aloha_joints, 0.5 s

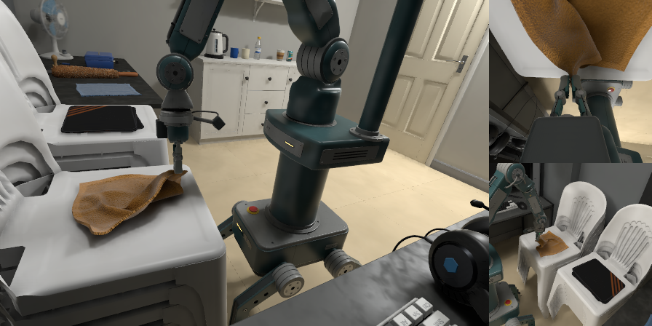R joints -11 37 119 23 24 -8, 443 115 765, 0 16 -99, -4 -99 -16, 3. Base. Camera 546 653 1054, -40 -81 -44, -91 39 11
[-0.190, 0.647, 2.076, 0.409, 0.414, -0.143, 0.04, 0.000, 0.000, 0.000]

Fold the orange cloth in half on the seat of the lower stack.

[-0.071, 0.692, 2.098, 0.698, 0.410, -0.546, 0.00, 0.000, 0.000, 0.000]
